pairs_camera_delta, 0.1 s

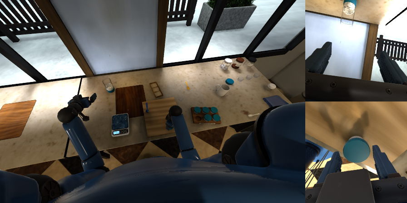R 137 180 855, 0 54 84, 57 -69 44, 65. L -422 -30 709, -15 -42 90, -98 16 -10, 94. Base. Head -10 57. Camera 894, 0 -54 -84

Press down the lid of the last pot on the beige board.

R: position x=+0 y=+0 z=+0 rotation rx=-0.1 ry=+0.0 rz=+0.0 grip=-25 | L: position x=+0 y=+0 z=+0 | base forward=+0 left=+0 turn_left=+0.0 | head pan=+0.0 tilt=-0.1
